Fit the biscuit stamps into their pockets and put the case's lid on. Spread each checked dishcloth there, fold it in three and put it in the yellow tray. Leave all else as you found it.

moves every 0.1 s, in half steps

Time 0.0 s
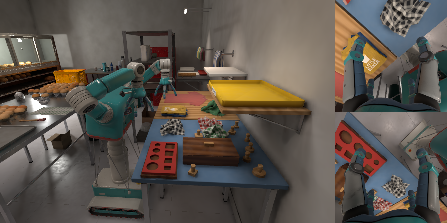C522 R461580461501600500508500600126t500427623i572500623m500572623r428500623e412550413 L494583544500600500492500400126t500573623i573500623m500427623r427500623e475545613

R497498500t500501500i499500500m500499500r501500500 L497498500
R506502492500502500500t500509500i491500500m500491500r509500500
R517506480500504500500t500512500i488500500m500488500r512500500
R532514464500506500500t500511499i489500499m500489499r511500499 L500496500
R546522452500510500500t500508499i490500499m500490499r510500499
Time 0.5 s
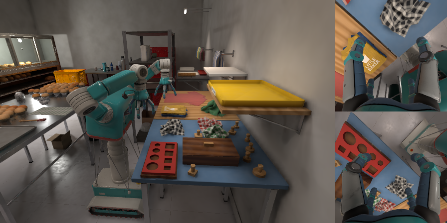C522 R466583455500600500512500599105t500440623i559500623m500559623r441500623e412552412 L494583544500600499492499400126t500573623i573500623m500427623r427500623e475545613

R552526444500512500500t500506500i489500500m500489500r511500500
R555526441500512500500t500505500i488500500m500488500r512500500
R553526443498510499500t500505500i488500500m500488500r512500500
R553526443498510499500t500506500i488500500m500488500r512500500
R555526441500512500500t500508500i488500500m500488500r512500500
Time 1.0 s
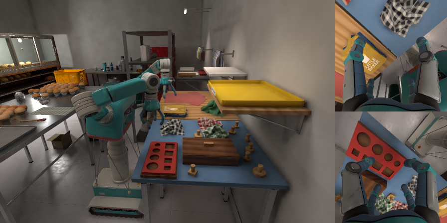C522 R481591439500600500523500597079t500450623i542500623m500542623r458500623e416555411 L494583544500600499492500400126t500573623i573500623m500427623r427500623e475545613

R555526441500512500500t500509500i495500500m500495500r505500500
R555526441498512499500t500509500i495500500m500495500r505500500e524496508
R553526443498512499500t500511500i496500500m500496500
R553524443500512497500t500504499i491500498m500491498r509500498
R553526443500512500500t500515496i475500492m500475492r525500492
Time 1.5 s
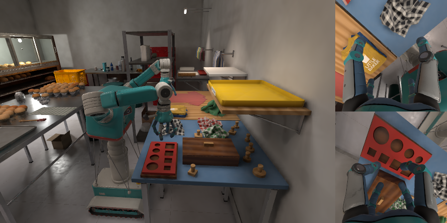C522 R497599423500600500534500594056t500463622i532500622m500532622r468500622e424555413 L494583544500600500492500400126t500573623i573500623m500427623r427500623e475544613

R555526444500512500500t500503499i496500499m500496499r504500499
R555526447498512499500t500513498i489500497m500489497r511500497
R557528448498512499500t500496503i513500504m500513504r487500504
R561530453500514500500t500495502
R564532458501518498500
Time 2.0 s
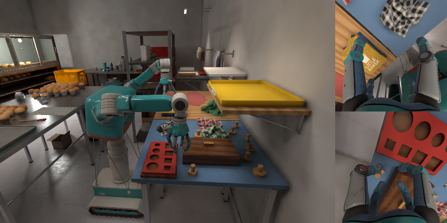C522 R513608409499600501546500589052t500467623i531500623m500531623r468500623e440558419 L494583544500600500492500400126t500573623i573500623m500427623r427500623e475544613

R565534464500520497500
R557530471498516499500
R545522477498512499500
R528510486498508499500
R509500494
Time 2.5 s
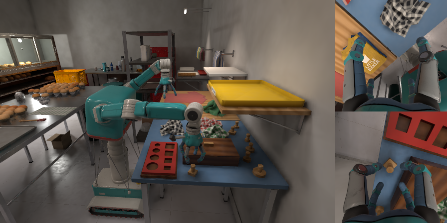C522 R525615402499600500556500583056t500465623i534500623m500534623r465500623e458569430 L494583544500600500492500400126t500573623i573500623m500427623r427500623e475545613

hold
hold
hold
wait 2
R497494500
R497494500
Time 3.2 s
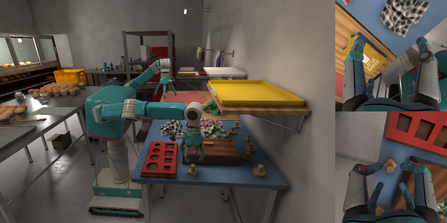C522 R525615402500600500556500583056t500465623i534500623m500534623r465500623e459569430 L494583544500600500492500400126t500573623i573500623m500427623r427500623e475544613

hold
R497496500
hold
Rt500504500i495500500m500495500r505500500
R500502500t500505500
R500506500t500505500i495500500m500495500r505500500
R500508500t500505500i495500500m500495500r505500500
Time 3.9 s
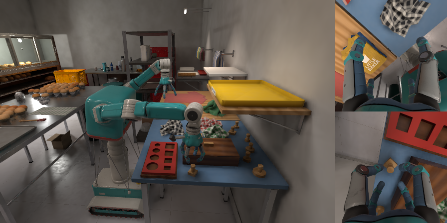C522 R525615402500600500556500583047t500470623i530500623m500530623r470500623e459569430 L494583544500600500492500400126t500573623i573500623m500427623r427500623e475545613

R500508500t500507498i489500497m500489497r511500497
R500508500t500501500i498500500m500498500r502500500
R501508498t500500501
R501508498t500499501r497500501
R502508501
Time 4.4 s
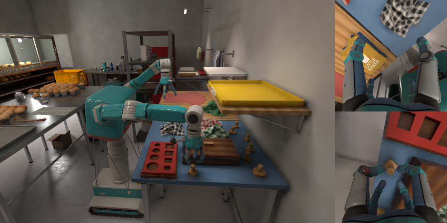C522 R526618402500600500556500583040t500473623i526500623m500526623r474500623e459571430 L494583544500600500492500400126t500573623i573500623m500427623r427500623e475545613

R500508500
R500508500501498498500
R500508500
R500508500
R501508498
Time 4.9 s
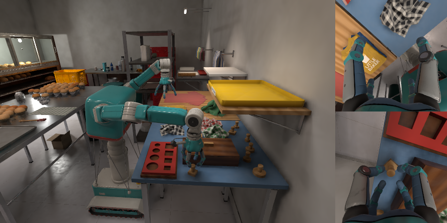C522 R526621402500600500555499584040t500473623i526500623m500526623r473500623e459572429 L494583544500600500492500400126t500573623i573500623m500427623r427500623e475544613

R501508498
R500508500
R499508502
R497508500
R498508499
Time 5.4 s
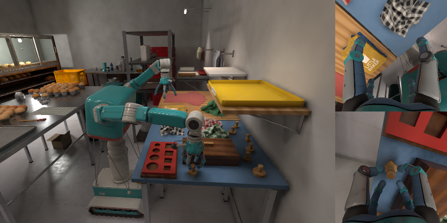C522 R527624402500600500555499584040t500473623i526500623m500526623r473500623e459573429 L494583544500600500492500400126t500573623i573500623m500427623r427500623e475544613

R498508499
R500508500
R500508500
R500508500
R499508502
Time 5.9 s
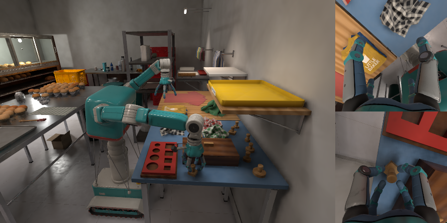C522 R527628402500600500555500584040t500473623i526500623m500526623r473500623e459575428 L494583544500600500492500400126t500573623i573500623m500427623r427500623e475545613

R499508502
R498508499
R498506499
hold
R497498500
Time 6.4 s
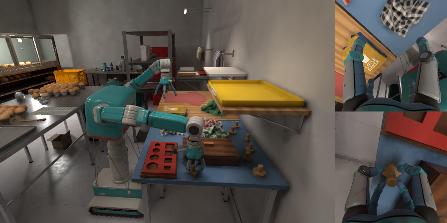C522 R527630402500600500555499584040t500473623i526500623m500526623r473500623e459576428 L494583544500600500492500400126t500573623i573500623m500427623r427500623e475545613

hold
hold
R499498502t500505500i495500500m500495500r505500500
R500502500499498502500
Rt500505500i495500500m500495500r505500500
Rt500505500i494500500m500494500r505500500
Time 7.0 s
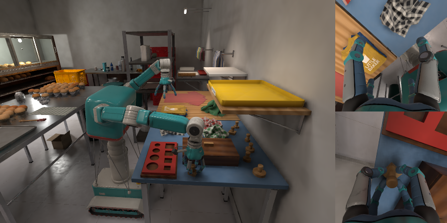C522 R527631402499600500554500584030t500479623i522500623m500522623r478500623e460576428 L494583544500600500492500400126t500573623i573500623m500427623r427500623e475545613

R497496500t500505500i495500500m500495500r505500500
Rt500505500i494500500m500494500r505500500
Rt500505500i494500500m500494500r505500500
Rt500505500i494500500m500494500r505500500
Rt500505500i494500500m500494500r505500500
